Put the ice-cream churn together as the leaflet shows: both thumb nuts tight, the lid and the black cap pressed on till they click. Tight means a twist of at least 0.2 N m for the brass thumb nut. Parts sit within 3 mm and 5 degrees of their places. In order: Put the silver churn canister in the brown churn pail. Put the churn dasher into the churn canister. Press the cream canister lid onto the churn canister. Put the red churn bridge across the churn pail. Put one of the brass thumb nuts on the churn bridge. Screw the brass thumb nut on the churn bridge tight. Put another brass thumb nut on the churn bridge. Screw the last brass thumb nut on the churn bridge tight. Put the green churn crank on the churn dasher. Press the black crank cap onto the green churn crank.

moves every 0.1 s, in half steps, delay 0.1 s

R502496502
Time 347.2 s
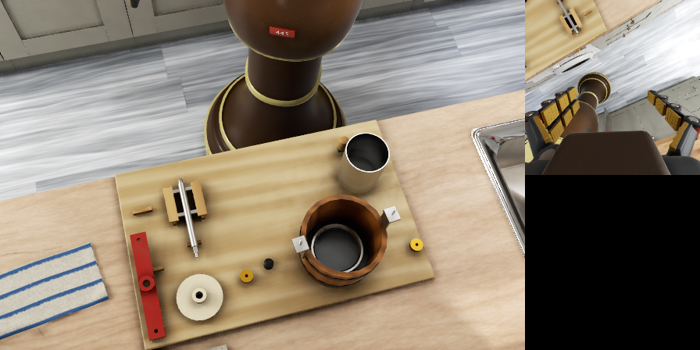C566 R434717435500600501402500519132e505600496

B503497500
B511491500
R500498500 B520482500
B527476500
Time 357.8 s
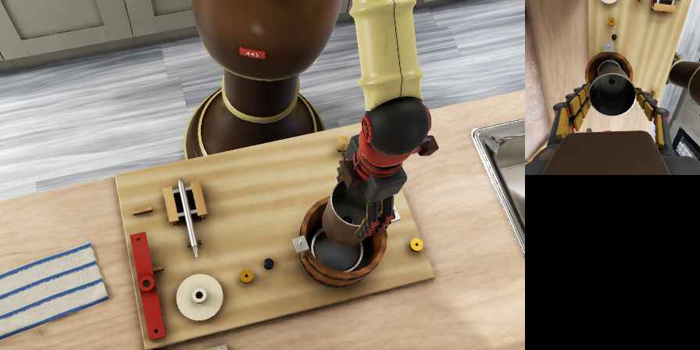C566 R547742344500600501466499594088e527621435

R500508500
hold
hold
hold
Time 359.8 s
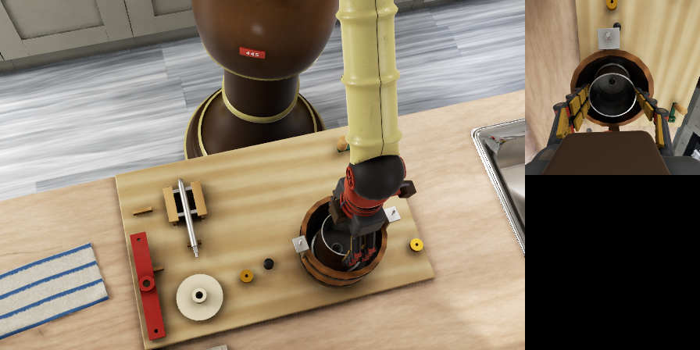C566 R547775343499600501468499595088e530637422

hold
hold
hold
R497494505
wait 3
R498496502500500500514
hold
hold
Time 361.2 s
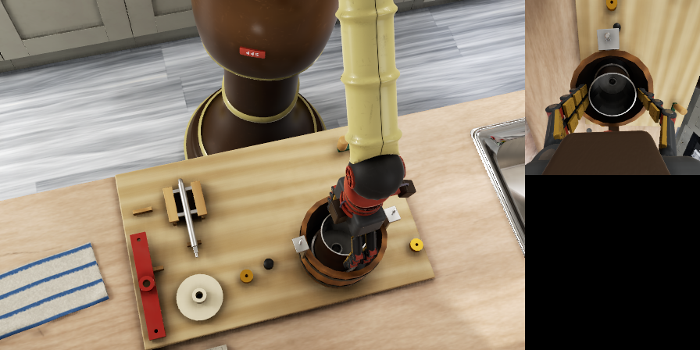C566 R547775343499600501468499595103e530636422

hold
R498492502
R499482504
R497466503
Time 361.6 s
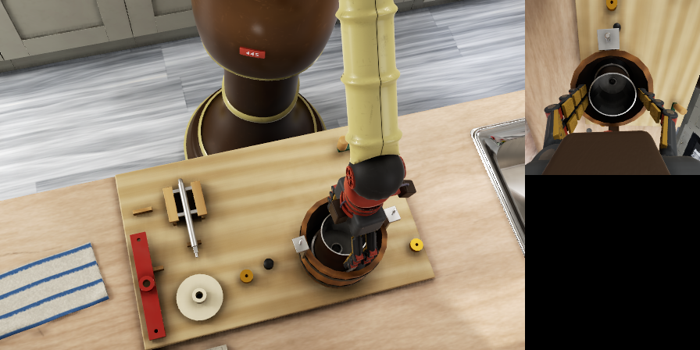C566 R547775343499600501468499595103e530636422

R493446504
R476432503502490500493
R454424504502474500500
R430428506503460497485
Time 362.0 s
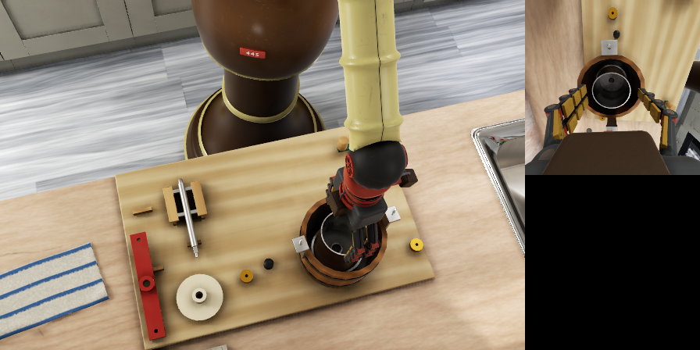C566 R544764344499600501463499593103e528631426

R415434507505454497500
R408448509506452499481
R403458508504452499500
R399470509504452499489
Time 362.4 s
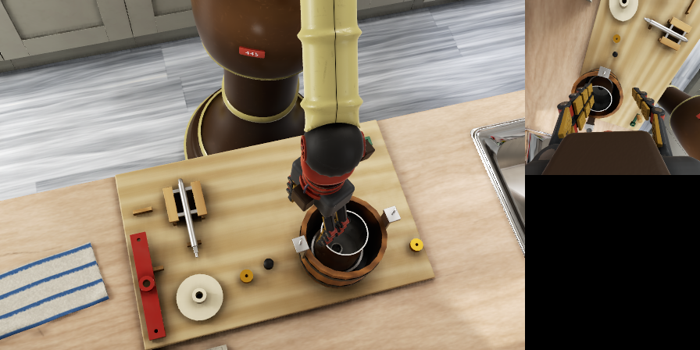C566 R527752344501600504434498575078e519625430

R395482507506452499500
R394500510506450501486
R395514509504450499500
R404532510504450499486
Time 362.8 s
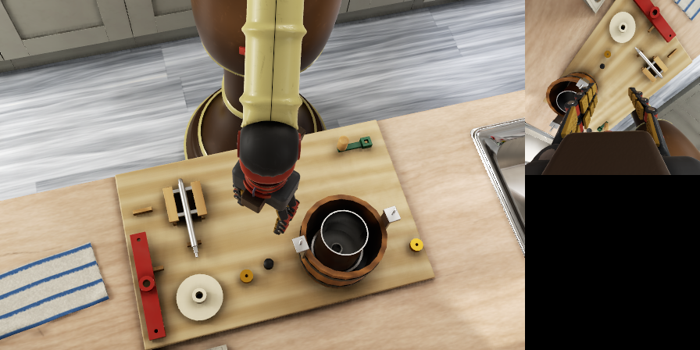C566 R505750345501600508412497547063e510624430

R412550508504448499500
R422566508504448499487
R432576507504452499500
R438582508504454501487
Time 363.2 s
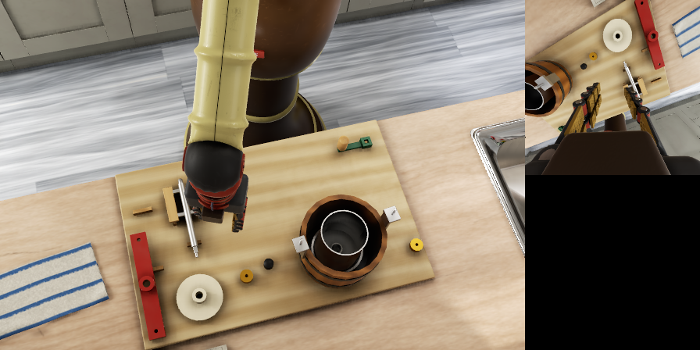C566 R487761346500599511401498511046e501630425

R440582507502454500500
R448576508502460500493
R463566508500472500500
R481552508498484500500
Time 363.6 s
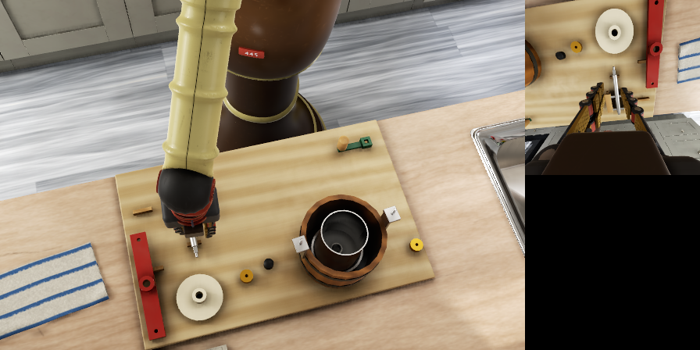C566 R475779347497599513402500481034e494640418

R492534508
R497516505
hold
R500500502
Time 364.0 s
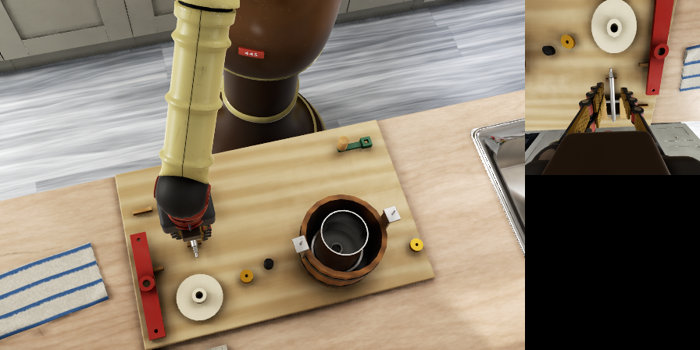C566 R474786348497599512403500477034e493645416

hold
hold
R498496502
R498498502
R498504502
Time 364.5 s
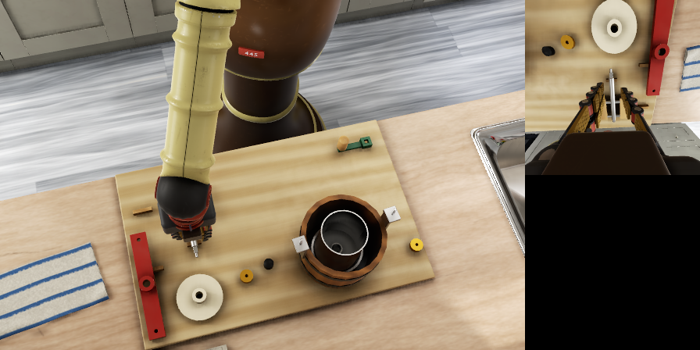C566 R474786348496599512403499477034e493645416

R500516502
R501534504
R501546504
R499544506
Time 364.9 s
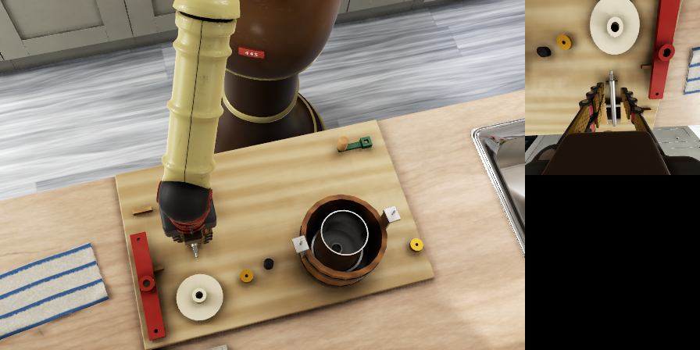C566 R474791348496599512403499477034e493648414

R497530505500500500465
R497514505
R499504504
R499498504
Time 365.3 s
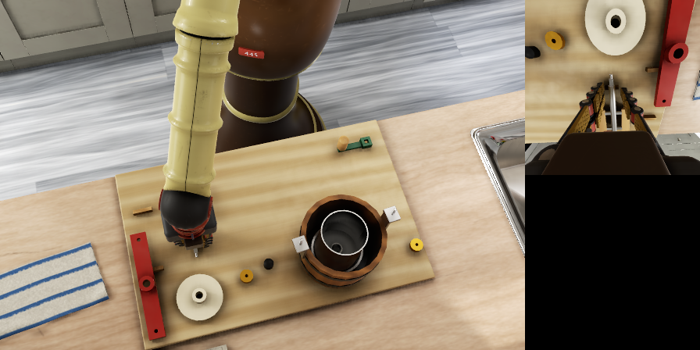C566 R474798348496599513403499477031e492653412

hold
hold
hold
hold
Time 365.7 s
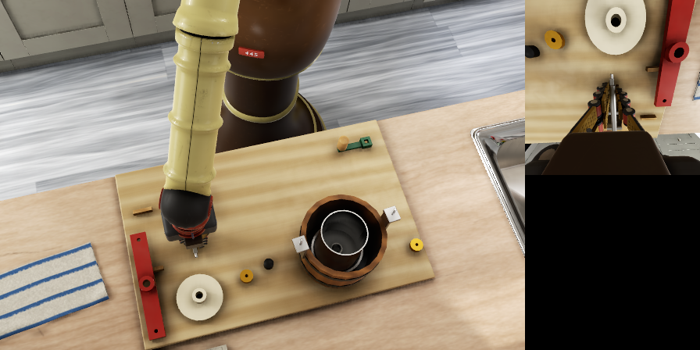C566 R474798349496599513403499477013e492653412

hold
R500488502
R500476502
R502454502
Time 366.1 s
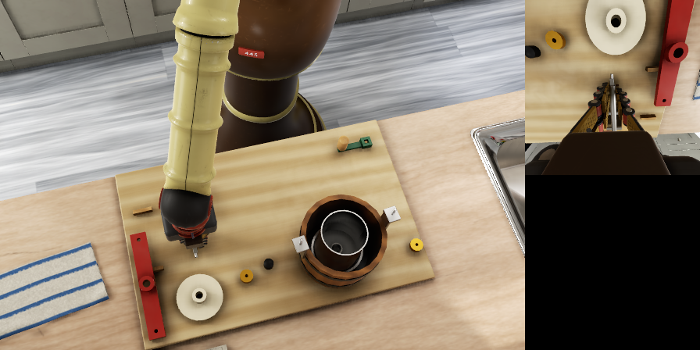C566 R474797348496599513403499477012e492652412

R507436503498500500500
R518416500483498498500
R529406502468498495500
R537398502459498499500
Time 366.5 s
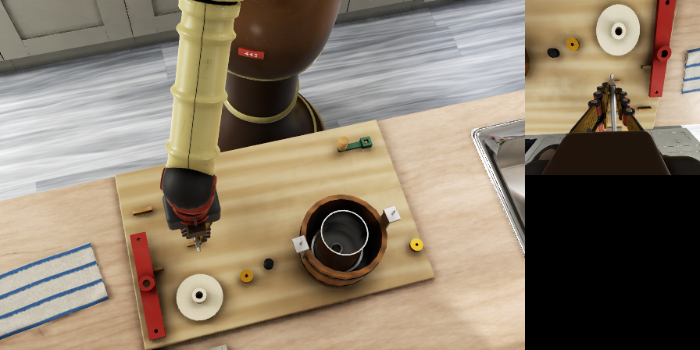C566 R477783348497600504403498476012e494642418

R542400503458500505500
R549404499457500508500
R554410496458502503500
R554420496459502501500
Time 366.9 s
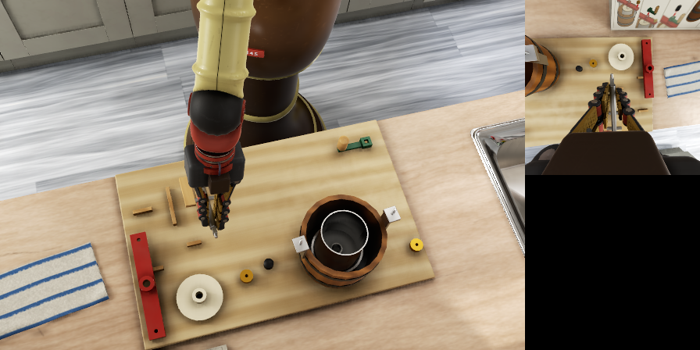C566 R487763348494596472403487478012e501622438

R553432498459504499500
R549446499463502498500
R541462501472500496500
R535474500478500495500
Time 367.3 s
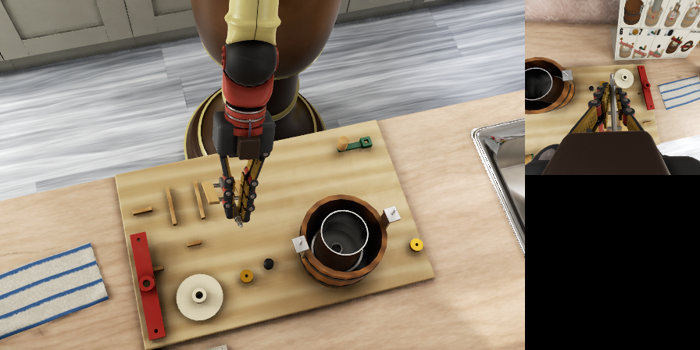C566 R498750347494584446403483484012e507614454

R531478501481500496500
R531480503483500496500
R534478505483500498500
R548476503473498492500
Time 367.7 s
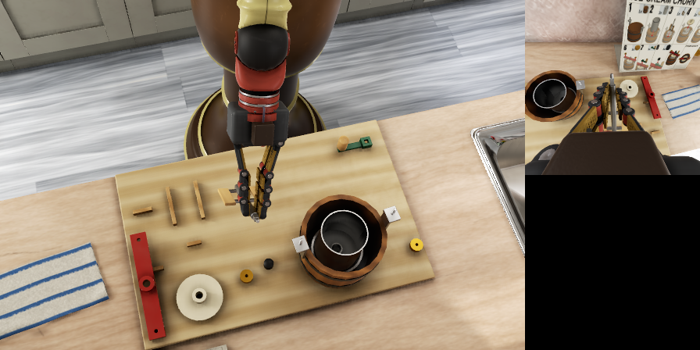C566 R504746347497576435402485486012e510617463

R576468501461490482500
R599464502453482476500
R605462503451478474500
R603464501451478474500
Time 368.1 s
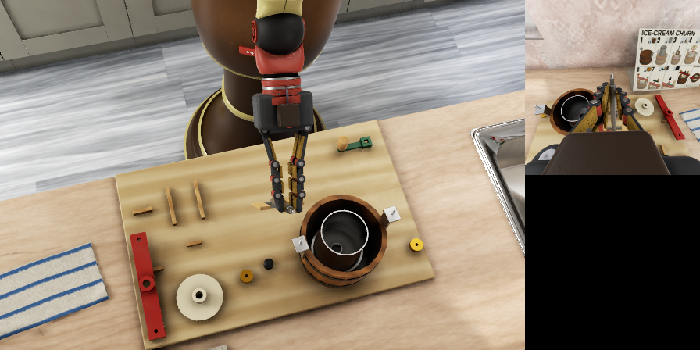C566 R521740346511554417402492483012e512619469

R601466502452478476500
R591470502457482481500
R577480503462486486500
R552492505473490492500
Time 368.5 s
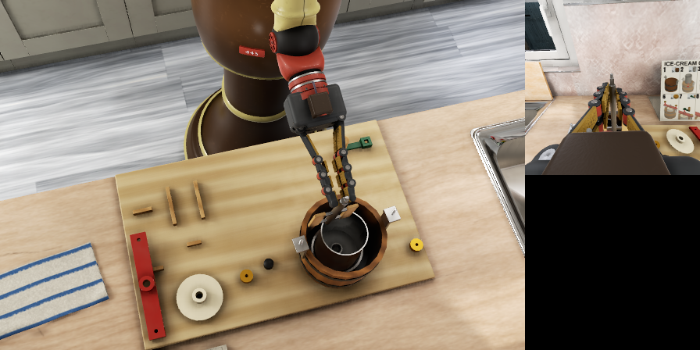C566 R541734346528523407404499471012e515626464

R526506504
R507510505
Re496540536
Re495536540
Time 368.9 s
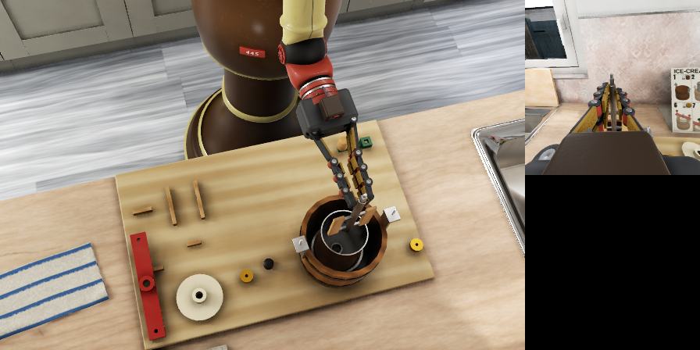C566 R546736346531514406405499469012e518632460

R499494504
R499496504500500500500
Re500514502
hold
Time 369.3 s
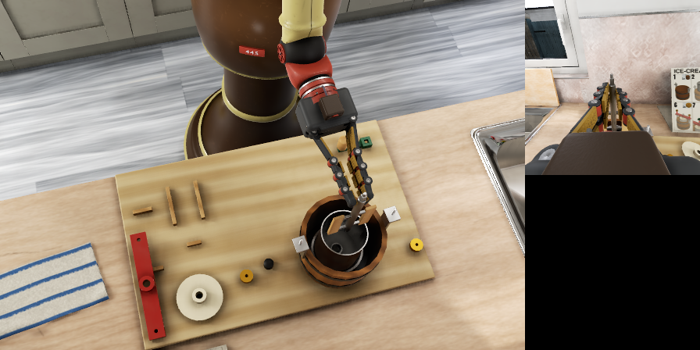C566 R546736347531514406405499468012e517635464

hold
hold
hold
R499504504
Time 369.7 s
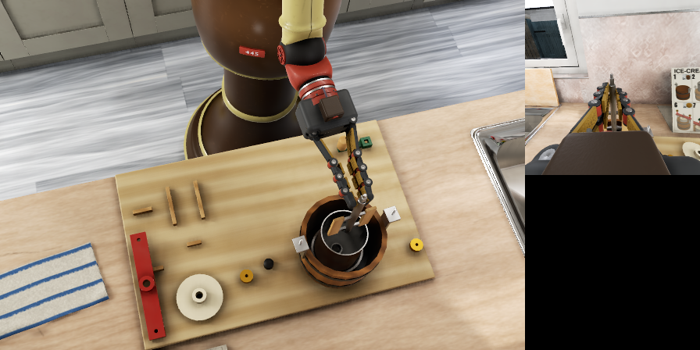C566 R546736346531514406405499468012e517636464

R499514506
R497530507
R497540507
R497550507e507538457
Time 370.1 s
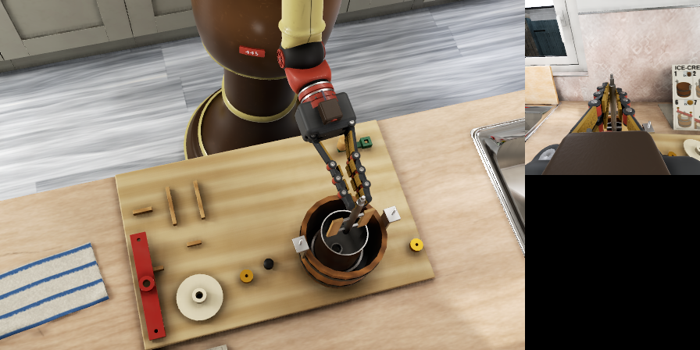C566 R546741347531514406405499468012e518638462

R499556504e508540447
R499566504
R498568502
R497558505e508552453
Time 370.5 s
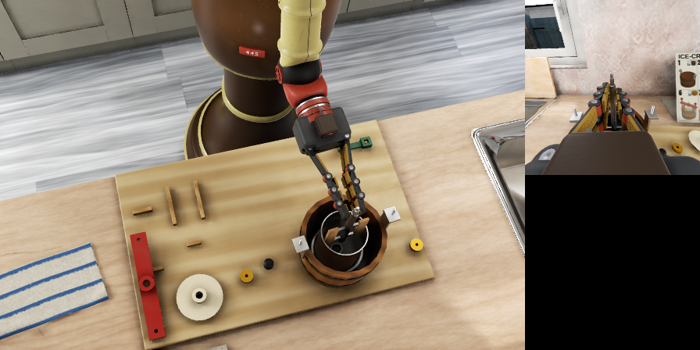C566 R546754347531514406405499468012e519646453

R497544505e508538453
R497532505e508528463
R498524502e504524474
R499518504
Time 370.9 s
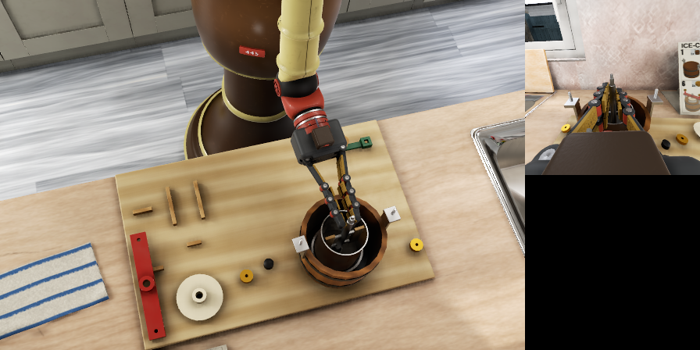C566 R546764347531514406405499468012e520654445

R498512502
hold
hold
hold
